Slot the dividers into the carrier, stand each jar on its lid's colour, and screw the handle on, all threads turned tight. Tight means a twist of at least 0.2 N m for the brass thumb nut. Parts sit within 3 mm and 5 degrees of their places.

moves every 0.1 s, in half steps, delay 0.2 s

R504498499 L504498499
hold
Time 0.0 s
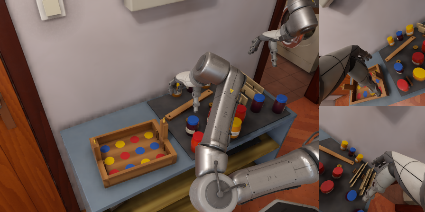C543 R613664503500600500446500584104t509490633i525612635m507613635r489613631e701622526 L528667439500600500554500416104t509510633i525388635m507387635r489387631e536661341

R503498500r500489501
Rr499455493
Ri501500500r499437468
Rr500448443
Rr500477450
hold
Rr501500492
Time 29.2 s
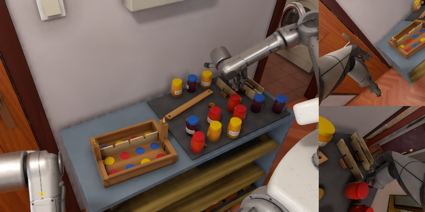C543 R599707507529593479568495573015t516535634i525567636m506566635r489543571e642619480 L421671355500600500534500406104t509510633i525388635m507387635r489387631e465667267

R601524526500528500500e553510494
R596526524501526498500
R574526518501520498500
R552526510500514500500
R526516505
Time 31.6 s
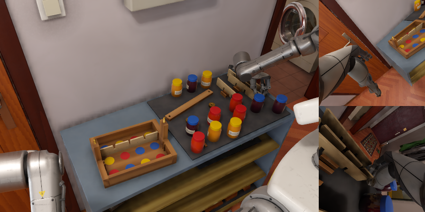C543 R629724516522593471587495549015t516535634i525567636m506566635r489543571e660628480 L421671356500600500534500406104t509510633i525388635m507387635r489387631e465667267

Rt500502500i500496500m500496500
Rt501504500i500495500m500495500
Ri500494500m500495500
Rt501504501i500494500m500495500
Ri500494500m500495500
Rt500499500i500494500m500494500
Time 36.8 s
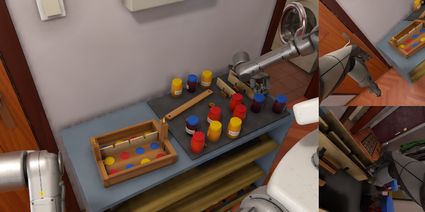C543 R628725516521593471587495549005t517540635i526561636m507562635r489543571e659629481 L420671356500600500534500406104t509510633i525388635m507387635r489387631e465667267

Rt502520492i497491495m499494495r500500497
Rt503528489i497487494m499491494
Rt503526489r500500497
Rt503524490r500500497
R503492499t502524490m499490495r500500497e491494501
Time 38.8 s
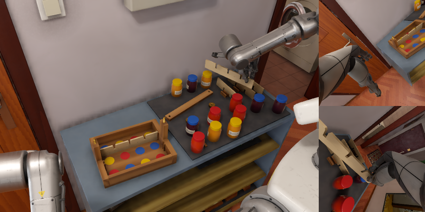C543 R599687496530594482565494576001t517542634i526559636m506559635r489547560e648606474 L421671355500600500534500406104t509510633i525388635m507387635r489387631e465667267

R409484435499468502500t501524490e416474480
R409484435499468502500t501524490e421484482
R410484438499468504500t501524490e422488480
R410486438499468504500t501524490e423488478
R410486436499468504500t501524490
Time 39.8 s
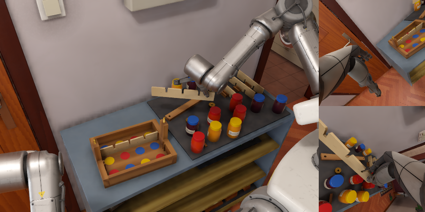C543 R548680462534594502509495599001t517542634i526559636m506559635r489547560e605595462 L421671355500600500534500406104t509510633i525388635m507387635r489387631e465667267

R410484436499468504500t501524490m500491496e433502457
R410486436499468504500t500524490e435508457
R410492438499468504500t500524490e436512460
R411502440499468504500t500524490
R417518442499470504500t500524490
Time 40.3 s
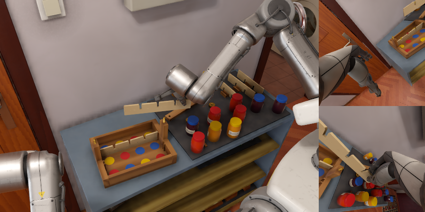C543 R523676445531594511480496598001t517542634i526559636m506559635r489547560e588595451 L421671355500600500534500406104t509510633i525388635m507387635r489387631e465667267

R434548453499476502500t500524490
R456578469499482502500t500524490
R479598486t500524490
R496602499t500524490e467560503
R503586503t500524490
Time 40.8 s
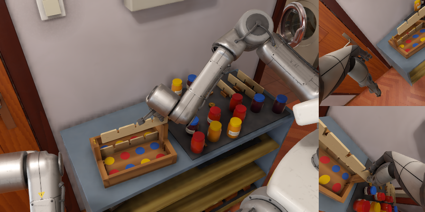C543 R504683432528594517458496591001t517542634i526559636m507559635r489547560e572604443 L420671355500600500534500406104t509510633i525388635m507387635r489387631e465667267

R504562501t500524490
R504532499t500524490
Rt500524490
Rt500524490
R502498501499500502500t500524490
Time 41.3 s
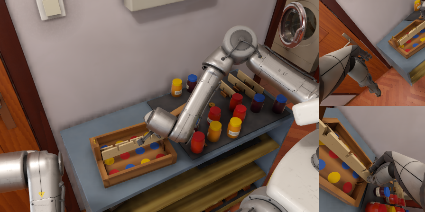C543 R502706431527595517456496590001t517542634i526559636m507559635r489547560e566615444 L421671355500600500534500406104t509510633i525388635m507387635r489387631e465667267

Rt500524490
R502502501t500524490
R502506501499502502500t500524490
R502510501t500524490
R502510501499502504500t500524490
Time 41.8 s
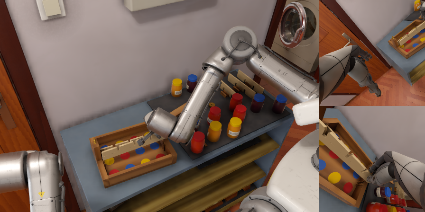C543 R502706431526595517456496590001t517542634i526559636m507559635r489547560e566616444 L421671355500600500534500406104t509510633i525388635m507387635r489387631e465667267

R502510501499504504500t500524490
R502510501t500524490
R503508499499502502500t500524490
R503508499497502501500t499524490
R502510501497502501500t499524490
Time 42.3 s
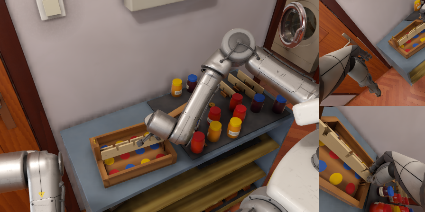C543 R501710432525596516458496591001t517542634i526559636m507559635r489547560e565618445 L421671355500600500534500406104t509510633i525388635m507387635r489387631e465667267

R502510501t499524490
R503510499t499524490
R503508499t499524490
R504508499t499524490
R506506502t499524490
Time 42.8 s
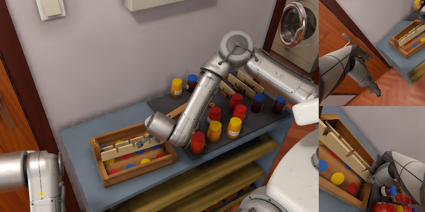C543 R501712432525596514459497591001t517542634i526559636m507559635r489547560e564620445 L421671355500600500534500406104t509510633i525388635m507387635r489387631e465667267

R508504503t499524490i497486494
R508502501t499524490
R506502500t499524490
R502504501503500499500t499524490
R500506500t499524490
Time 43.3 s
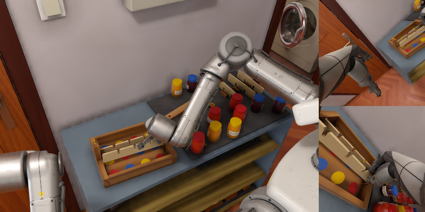C543 R502715432524596514460497591001t517542634i527559636m507560635r489547560e564621446 L421671355500600500534500406104t509510633i525388635m507387635r489387631e465667267

R501508498501500496500t499524490
R503508499t499524490
R502508501501500498500t499524490
R502510501t499524490e489508490
R503510499501500498500t499524490
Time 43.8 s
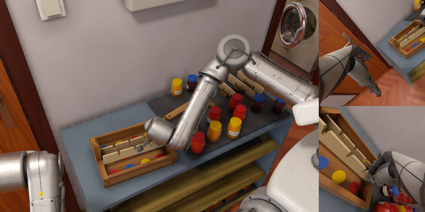C543 R502717432527595515459497591001t517542634i527558635m507560635r489547560e563623445 L420671355500600500534500406104t509510633i525388635m507387635r489387631e465667267

R501510498t499524490
R500510500t499524490
R502510501503500499500t499524490
R504510499t499524490
R502512501t499524490
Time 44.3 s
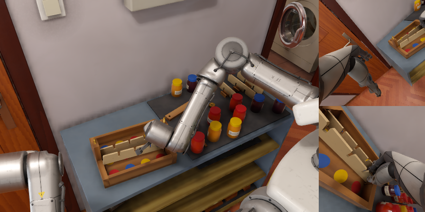C543 R501720432528595516459497591001t517542634i527558635m507560635r489547560e561625443 L421671355500600500534500406104t509510633i525388635m507387635r489387631e465667267

R502512501t499524490
R502510501t499524490
R502510501t499524490
R502510501t499524490
R502510501t499524490
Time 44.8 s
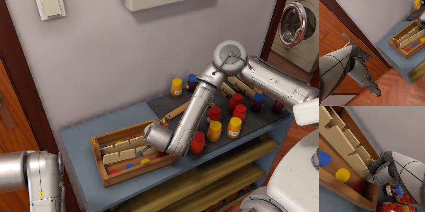C543 R501723432528594517460496591001t517542634i527558635m507559635r489547560e560627443 L421671355500600500534500406104t509510633i525388635m507387635r489387631e465667267

Rt499524490
Rt500524490i496488495
Rt500525490
R504506501t500525490
R504492501t500525490
R502476501t500525490
R502462501t500525490
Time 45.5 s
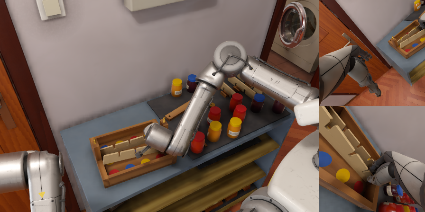C543 R501723432528594517460496591001t517542634i526558635m507559635r489547560e560627443 L421671355500600500534500406104t509510633i525388635m507387635r489387631e465667267

R504456499t499525490
R504456499t499524490
R503460499501500498500t499524490e502476490
R499472497505502493500t499524490
R499486496509504488500t499524490
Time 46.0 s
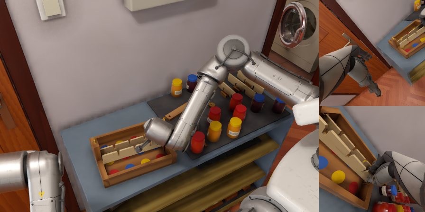C543 R501715432528594517460496591001t517542634i526558635m507559635r489547560e562622443 L421671355500600500534500406104t509510633i525388635m507387635r489387631e465667267

R500492494512504485500t499524490
R500494494511504487500t499524490
R501494496506502494500t499524490
Rt499524490
Rt499524490
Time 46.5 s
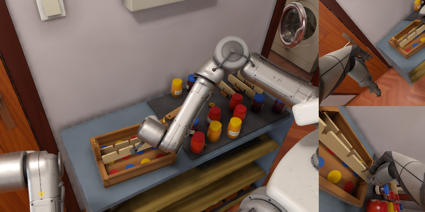C543 R501710431538590522462493592001t517542634i526558635m507559635r489547560e558620436 L420671355500600500534500406104t509510633i525388635m507387635r489387631e465667267

Rt499524490
Rt499524490m500490495
Rt499524490
Rt499524490
R504498499t499524490m498491496
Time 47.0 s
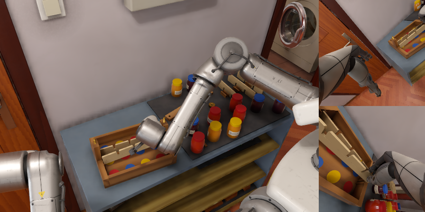C543 R501710431539589523462493592001t517542634i526558635m507559635r489547560e558620436 L421671355500600500534500406104t509510633i525388635m507387635r489387631e465667267

Rt499524490
Rt499524490m499491495
Rt499524490m499490495
Rt499524490
R504498501499500504500t499524490
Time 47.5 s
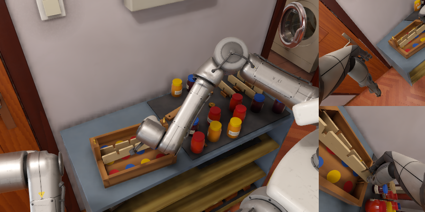C543 R501710431539589523462493592001t517542634i526558635m507559635r489547560e558620436 L421671355500600500534500406104t509510633i525388635m507387635r489387631e465667267

R504500501495500507500t499524490
R504500501494498511500t499524490m500490495
R504500501493498512500t499524490
R505502504493500512500t499524490
R505502504494500511500t499524490
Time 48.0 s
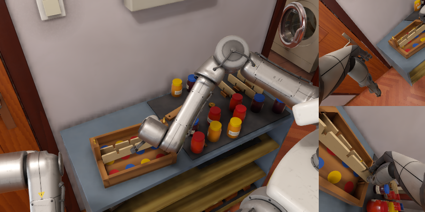C543 R501710431535591521462493592001t517542634i526558635m506559635r489547560e560620438 L421671355500600500534500406104t509510633i525388635m507387635r489387631e465667267

R504504501495498509500t499524490m499491495
R502506501t499524490
R502508501t499524490
R503508499t499524490
R504508499t499524490
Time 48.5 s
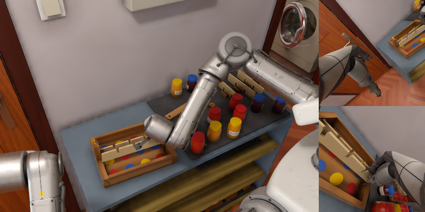C543 R501712432527595517461494592001t517542634i526558635m507559635r489547560e563620443 L421671355500600500534500406104t509510633i525388635m507387635r489387631e465667267

R508506501t499524490
R509504503t499524490
R508502503t499524490
R504504501t499524490
R503506499501500498500t499524490
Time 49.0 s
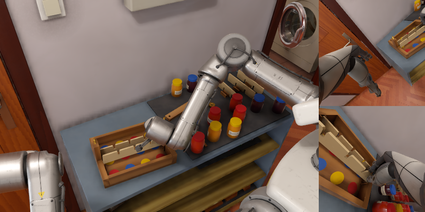C543 R502714432527595517461494592001t517542634i526558635m507560635r489547560e563621443 L421671355500600500534500406104t509510633i525388635m507387635r489387631e465667267

R503506499501500496500t499524490
R503508499503500497500t499524490e488508487
R502510501t499524490e488508487
R500508500501500498500t499524490
R501508498501500498500t499524490
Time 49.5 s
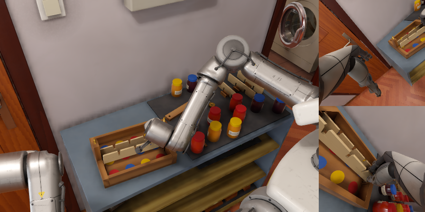C543 R502716432529594518461495592001t517542634i526558635m507560635r489547560e561623442 L421671355500600500534500406104t509510633i525388635m507387635r489387631e465667267

R503510499501500498500t499524490
R503512499t499524490m499490495
R502510501501500498500t499524490
R502510501t499524490
R503510499t500524490
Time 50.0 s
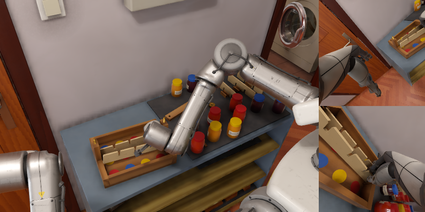C543 R502719432530593519461494592001t517542634i526558635m508560635r489547560e560625441 L421671355500600500534500406104t509510633i525388635m507387635r489387631e465667267

R503510499t500524490
R502510501t500524490
R502512501t500524490
R503512499t500524490
R504510499501500498500t500524490
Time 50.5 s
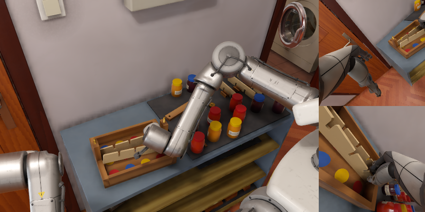C543 R501722432531593519461494592001t517542634i526558635m508560635r489547560e559627440 L421671355500600500534500406104t509510633i525388635m507387635r489387631e465667267

Rt500524490
Rt500524490
Rt500524490
Rt500524490
R504502501t500524490
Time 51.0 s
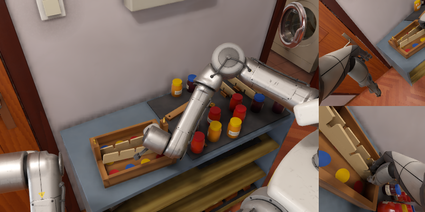C543 R501723432531593519461494592001t517542634i526558635m508560635r489547560e558628440 L421671355500600500534500406104t509510633i525388635m507387635r489387631e465667267

R504486501t500524490
R504472501t500524490
R504460499t500524489
R504456499t500524489
R503456499t500524490e505472493
R501464498503500497500t500524490
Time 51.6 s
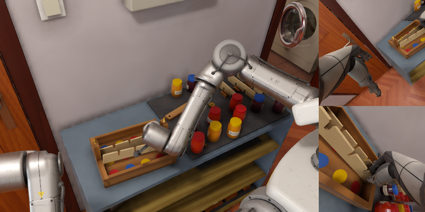C543 R502718432531593519461494592001t517542634i526558635m508560635r489547560e560624441 L420671355500600500534500406104t509510633i525388635m507387635r489387631e465667267

R499478496505502491500t500524490
R499488496507502486500t500524490
R499492496508502484500t500524490
R499494496507502488500t500524490
Rt500524490
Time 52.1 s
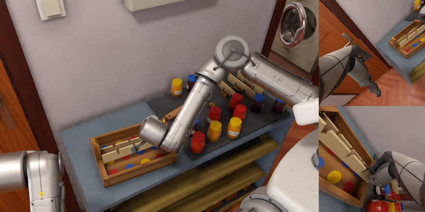C543 R501711431536591521462494592001t517542634i526558635m508559635r489547560e559620437 L421671355500600500534500406104t509510633i525388635m507387635r489387631e465667267

R504498499503500499500t500524490
R504498499t500524490
Rt500524490
R502498501499500504500t501524490
R503500503497500509500t501524490
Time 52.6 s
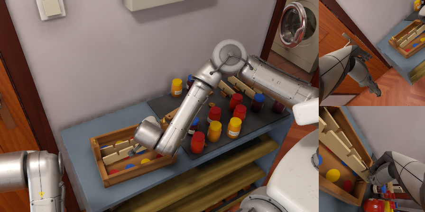C543 R501710431543587525462493592001t517542634i526558635m508559635r489547560e557621434 L421671355500600500534500406104t509510633i525388635m507387635r489387631e465667267

R505500504493498512500t501524490
R506500502493498514500t501524490
R506502502493500514500t501524490
R504502501495500515500t501524490m498490495
R504502501496500511500t501524490
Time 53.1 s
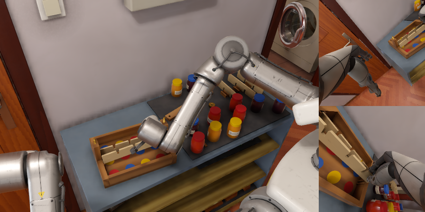C543 R501711431536591522462493592001t517542634i526558635m508559635r489547560e559620438 L421671355500600500534500406104t509510633i525388635m507387635r489387631e465667267

R504504501498500506500t501524490
R502508501t501524490
R502510501t501524490
R504508499t501524490
R506506500t501524490
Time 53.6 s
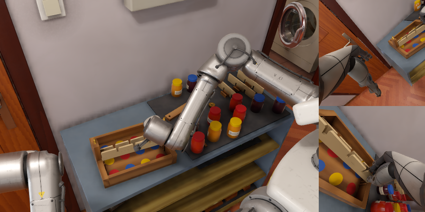C543 R501713432528594519462493592001t517542634i526558635m506559635r489547560e561620441 L421671355500600500534500406104t509510633i525388635m507387635r489387631e465667267

R508504501t501524490
R508502503t501524490
R506502502t501524490e499500497
R504506499501500498500t501524490e495502492
R503506499t501524490
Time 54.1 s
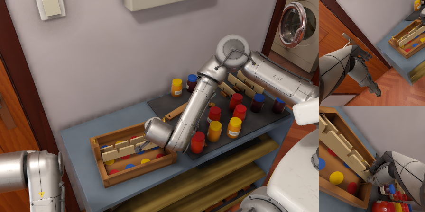C543 R502714432528594519462493592001t517542634i526558635m506559635r489547560e561621442 L421671355500600500534500406104t509510633i525388635m507387635r489387631e465667267

R502508501501500498500t501524490
R502510501501500498500t500524490
R503510499501500498500t500524490
R503510499501500498500t500524490
R503510499501500498500t500524490
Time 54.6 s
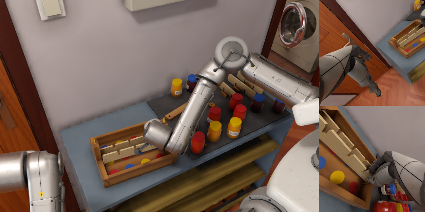C543 R502717432530593519462493592001t517542634i526558635m506559635r489547560e560622440 L421671355500600500534500406104t509510633i525388635m507387635r489387631e465667267

R503510499501500498500t500524490
R502510501t500524490
R502510501t500524490
R503510499500500500500t500524490
R503510499t500524490
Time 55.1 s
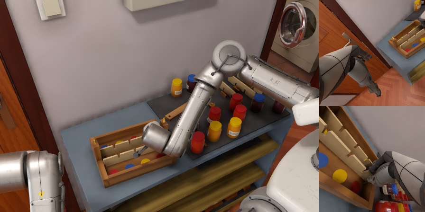C543 R502720432532593520462493592001t517542634i526558635m506559635r489547560e559625439 L421671355500600500534500406104t509510633i525388635m507387635r489387631e465667267

R503508499t500524490
R503508499502500501500t500524490
R502510501t500524490
R502508501500500500500t500524490
R503504499t500524490
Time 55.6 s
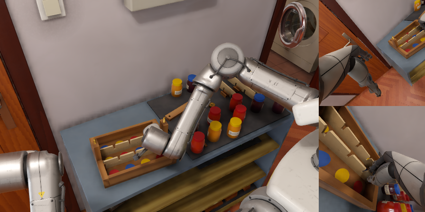C543 R502723432532592520462493592001t517542634i526558635m506559635r489547560e558627439 L421671355500600500534500406104t509510633i525388635m507387635r489387631e465667267

Rt500524490
Rt500524490
Rt500524490
Rt499496499i500505500m500505499
Rt499493499i499505501m499505500
Rt499494498i499505500m499505499
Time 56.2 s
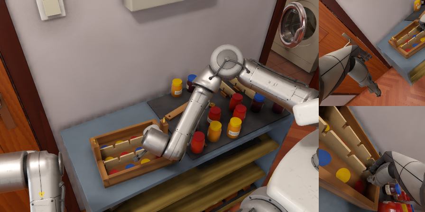C543 R501724432533592521462493592001t517542634i526558635m506559635r489547560e557628439 L421671355500600500534500406104t509510633i525388635m507387635r489387631e465667267

Rt499491500i499505500m500506500
Rt499497501i500505500m501504501
Ri500503500m501502502
Rt500502501
Rm500499500
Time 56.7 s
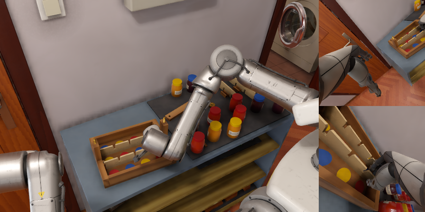C543 R501724432533592520462493592019t516533633i525567636m506568635r489547560e557629439 L421671355500600500534500406104t509510633i525388635m507387635r489387631e465667267

hold
hold
R504472499r500497511
R504444499t500505499i500497499m500498499r500497510
R504418499t500501500i500499500m500499500r500498509e516446497
R504402499t500503499i500498499m500499499r500500502e519436494
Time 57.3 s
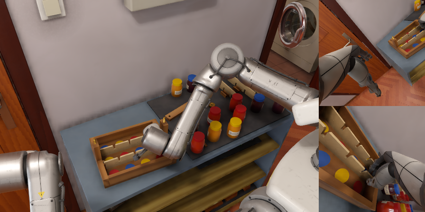C543 R502721432532592521462493592016t516535634i525567635m507567635r489544566e558627439 L420671355500600500534500406104t509510633i525388635m507387635r489387631e465667267

R503392499t500498501i500501501m500500501r500500501e523436496
R508392503500498500500e530440500
R524408521499488502500e549440522
R544426543497478503500
R563456561496470505500
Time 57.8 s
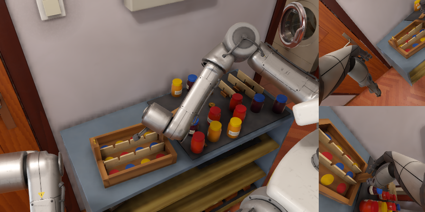C543 R502697432532593521461493592014t516536634i525566636m507566635r489544571e565610439 L421671355500600500534500406104t509510633i525388635m507387635r489387631e465667267

R572486571496466505500
R574508571496464505500
R574518571494464506500e618514585
R574522571492464505500e626524580
R576522572492464505500e635534572
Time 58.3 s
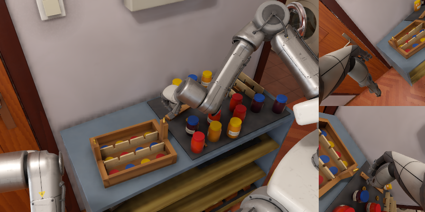C543 R517688448521594525438493578015t516535635i525566636m507566636r489544571e591602459 L421671355500600500534500406104t509510633i525388635m507387635r489387631e465667267

R576524572494464506500e642540560
R576524572492464505500
R573524573492464504500
R573524573492464504500
R573524573490464503500e629530502
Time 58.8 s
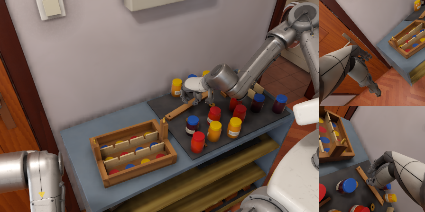C543 R536694467508597524415494553015t516535635i525566636m507566636r489544571e629610476 L421671355500600500534500406104t509510633i525388635m507387635r489387631e465667267

R573524575490462503500e610518489
R573524575490462503500e592506482
R572524573491466501500e569498480
R559518562493472502500e542494483
R544512548494476500500e517486489
